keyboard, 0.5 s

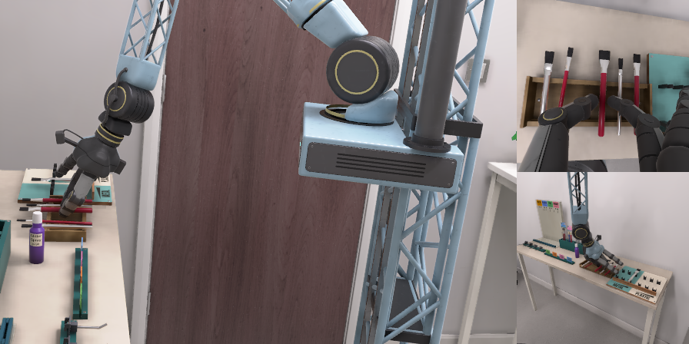R -373 568 1549, -45 89 -1, -22 -10 97, 14, tips 0 -20 176, 30 125 157, 0 18 178, -30 125 157. Camera 1310, 3 28 96, 99 -11 0

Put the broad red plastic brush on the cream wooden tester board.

> a2 f1 s1 x14 thumb 0 8 -2 index 0 -1 1 middle 0 -12 -4 ring 0 -1 1
